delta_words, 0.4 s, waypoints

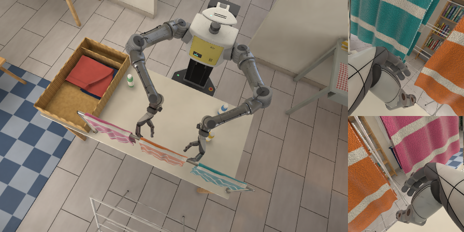R -38 1227 313, 24 54 -80, -96 0 -29, 42, tips 14 22 134, 25 80 135, 6 80 136, -11 81 132. L 212 1238 210, -74 54 -39, -46 0 89, 43, tips 14 -21 134, 25 -80 135, 6 -80 136, -11 -81 132. Base. Camera 2218, 10 93 34, 99 -10 0

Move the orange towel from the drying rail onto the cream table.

R left 9 down 2 near 47 tipaway 0 open 1t500500500i500500500m500500500r500500500 L left 27 down 2 near 38 tipaway 0 open 1t500500500i500500500m500500500r500500500 B500500500
